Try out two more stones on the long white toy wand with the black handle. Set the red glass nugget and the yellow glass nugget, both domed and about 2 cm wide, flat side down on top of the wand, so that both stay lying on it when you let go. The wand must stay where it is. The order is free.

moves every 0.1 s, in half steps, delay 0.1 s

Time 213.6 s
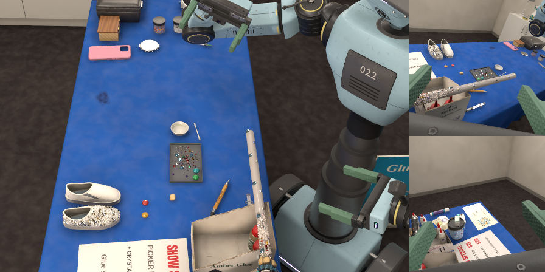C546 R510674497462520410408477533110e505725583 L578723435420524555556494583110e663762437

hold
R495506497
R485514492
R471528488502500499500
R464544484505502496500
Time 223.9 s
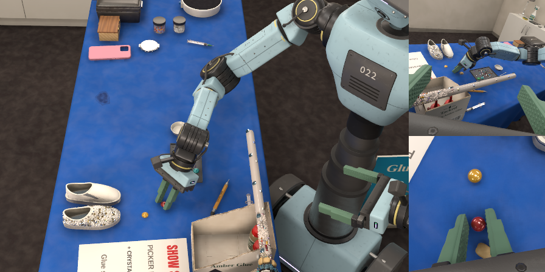C546 R485803479467588466429501570023e523762571 L578723435420524555556494583110e663762437

R499500498500500500500
hold
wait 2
R500486500
R502470499
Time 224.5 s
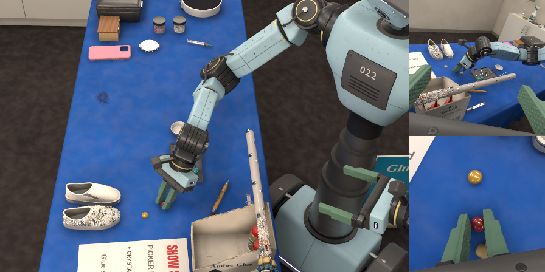C546 R485803479466588466429500570018e523762570 L578723435420524555556494583110e663762437

R504450501
R508434500
R516416499500496500500
R529408497499492498500
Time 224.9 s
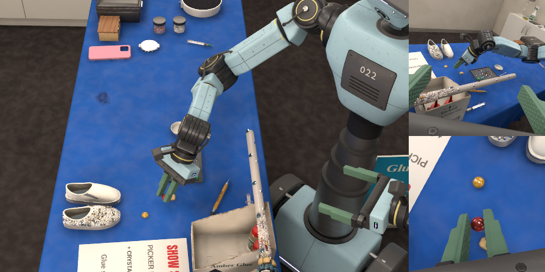C546 R486793479466588466429500570018e521759570 L578723435420524555556494583110e663762437

R541404498499488498500e486478490
R551406497500484500500e489480485
R563414495500482500500
R574420494499480498500
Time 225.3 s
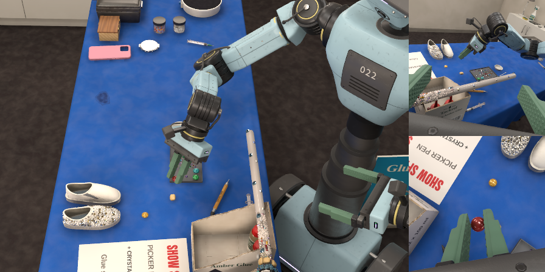C546 R495772479470587462423500563018e518754569 L578723435420524555556494583110e663762437

R584430495499480498500e484468482
R592438494499482498500e477456486
R597450495497482499500e477450486
R603462495499480498500e483456480
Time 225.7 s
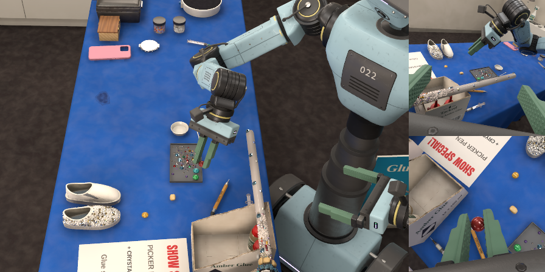C546 R513756478475587458414501552018e514747565 L578723435420524556556494583110e663762437

R608476496499482498500e489460472
R606488496499484498500e494468468
R589506497499490498500e499480471
R571520499e508498472
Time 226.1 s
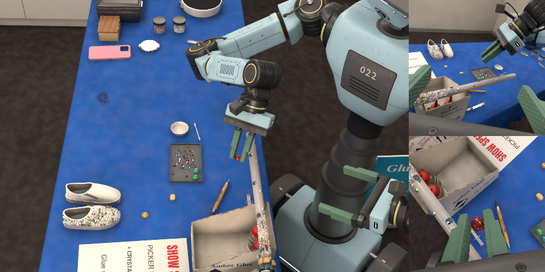C546 R535750477480587454408500540018e511738560 L578723435420524556556494583110e663762437

R546528498
R523528499
R508518500
hold
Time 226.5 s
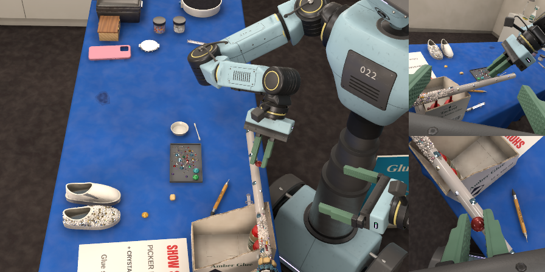C546 R546755477481587454408501539018e513740556 L578723435420524555556494583110e663762437

hold
R497504503
R494510506
R494516508
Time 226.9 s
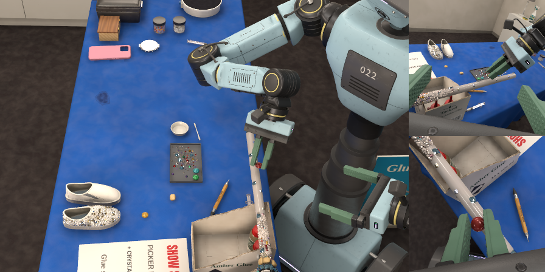C546 R546757477481587454408501539018e513740556 L578723435420524555556494583110e663762437

R496520508
R497522505
R498518501
R500514500
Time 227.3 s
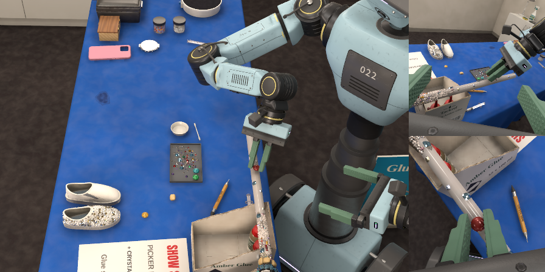C546 R545761479481587454408501539018e513742560 L578723435420524555556494583110e663762437

R500508500
R500504500
hold
hold
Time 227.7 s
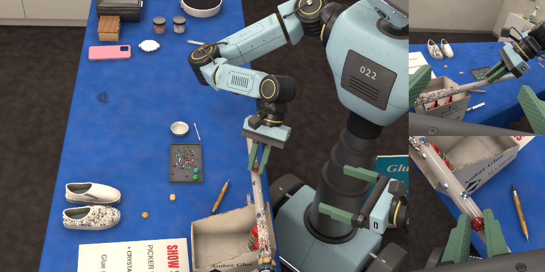C546 R545762478481587454408501539018e513743560 L578723435420524555556494583110e663762437

R500500500500498500510
hold
R500500500500500500500
hold
hold
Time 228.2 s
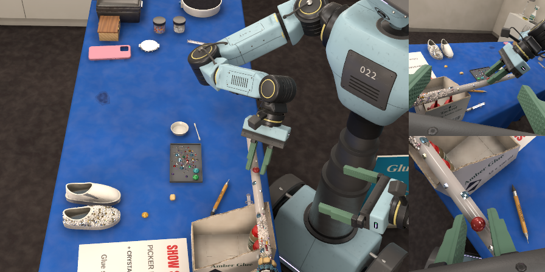C546 R545762479482587454408501538028e513743561 L578723435420524555556494583110e663762437

hold
R497486499
R493472498
R480460496
R461456495500500500503
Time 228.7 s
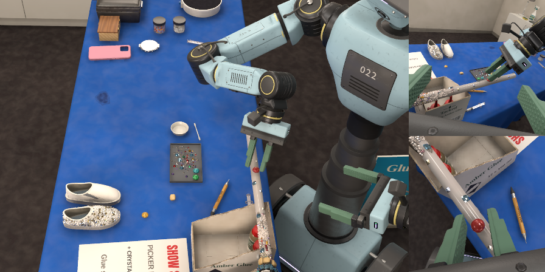C546 R544758478482587453408501538028e513742560 L578723435420524555556494583110e663762437

R434460491500502500500
R413472489500504500503
R400488487500508500500
R395504486501510502500
